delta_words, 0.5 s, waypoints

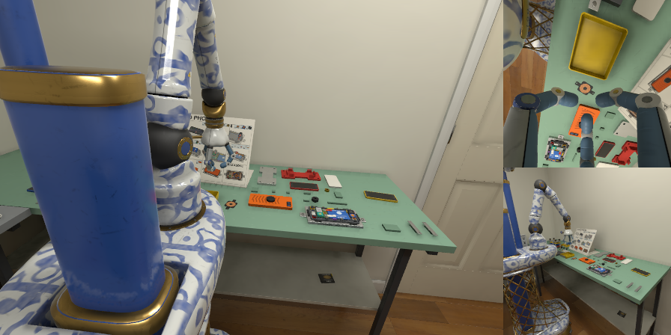R -109 353 796, 2 100 0, 29 -1 96, 28, tips 0 -22 133, 19 11 132, -19 11 133. Base. Camera 504, 2 40 92, 100 -5 0

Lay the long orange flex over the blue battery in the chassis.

R left 192 away 9 ccw 4 tipleft 1t500500500i500500500m500500500
